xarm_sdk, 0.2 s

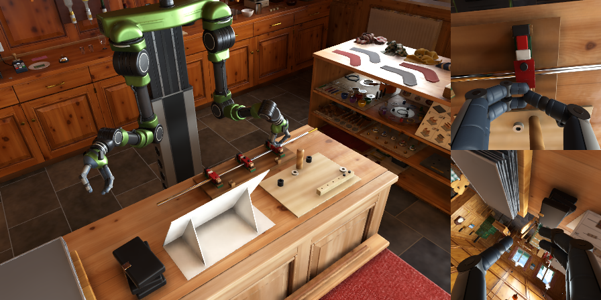R 434 -556 1146, 77 -32 -55, -9 80 -60, 41, tips 0 -30 145, 12 29 147, -12 29 147. L 414 327 944, 0 0 -100, 17 99 0, 0, tips 0 5 128, 12 -5 130, -12 -5 130. Base. Camera 1503 -664 1967, -69 43 -58, 56 83 -6
right.set_servo_cartesian([433.9, -556.0, 1146.2, -132.7, 35.8, -141.1])
right.set_gripper_position(279)
right.move_thumb(0.0, -29.8, 145.4)
right.move_index(11.5, 28.7, 146.5)
right.move_middle(-11.5, 28.6, 146.6)
left.set_servo_cartesian([414.2, 327.0, 943.9, 179.8, 0.2, 170.1])
left.set_gripper_position(0)
left.move_thumb(0.0, 5.4, 128.1)
left.move_index(11.5, -5.2, 130.1)
left.move_middle(-11.5, -4.6, 129.8)
base.move(0.0, 0.0, 0.0)

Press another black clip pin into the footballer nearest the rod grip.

right.set_servo_cartesian([433.7, -556.0, 1146.3, -132.6, 35.8, -141.1])
right.move_thumb(0.0, -30.2, 145.9)
right.move_index(11.5, 28.5, 147.0)
right.move_middle(-11.5, 28.4, 147.1)
left.set_servo_cartesian([413.1, 326.6, 931.6, 179.8, 0.1, 170.1])
left.move_thumb(0.0, 5.2, 128.4)
left.move_index(11.5, -3.3, 130.0)
left.move_middle(-11.5, -3.3, 129.3)
base.move(0.0, -0.2, 0.0)
